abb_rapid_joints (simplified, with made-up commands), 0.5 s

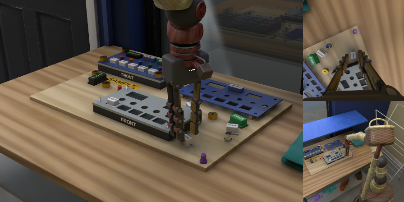R joints -19 17 26 87 0 49 -66, 594 192 56, 0 0 -100, -100 8 0, 32. Torso joints 51. Base. Camera -6 -603 589, 49 76 -42, 83 -55 -3
MoveAbsJ [-18.8,16.8,26.2,87.2,-0.1,49.4,-66.4], v10, fine, tool0;
g_MoveTo 32.3;
Set_torso [51.3];
Set_base [0.0,0.0,0.0];

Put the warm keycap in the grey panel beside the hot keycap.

MoveAbsJ [-18.8,17.7,27.0,87.2,-0.1,47.6,-66.0], v40, fine, tool0;
